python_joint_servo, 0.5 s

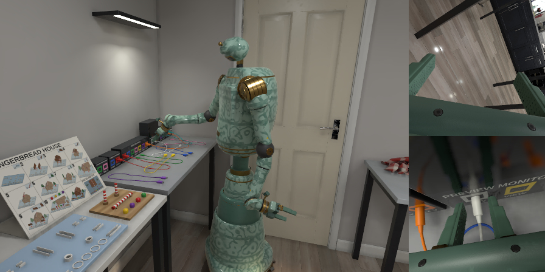R joints 12 36 -9 85 31 -66 -123, 517 -475 915, 59 -29 -76, -45 -89 -1, 32. L joints -18 -2 9 39 8 -106 73, -166 320 691, -90 31 -32, -2 69 72, 110. Torso joints 461. Base. Camera 486 1391 1437, -18 -95 -26, -98 18 1
right.servo_j([0.212, 0.627, -0.162, 1.487, 0.538, -1.149, -2.152])
right.gripper.move(0.032)
left.servo_j([-0.306, -0.029, 0.163, 0.684, 0.132, -1.856, 1.271])
left.gripper.move(0.110)
torso.move(0.461)
base.move(0.000, 0.000, 0.000)

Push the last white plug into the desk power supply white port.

right.servo_j([0.242, 0.563, -0.029, 1.757, 0.834, -1.843, -1.818])
left.servo_j([-0.304, -0.029, 0.163, 0.679, 0.131, -1.854, 1.272])
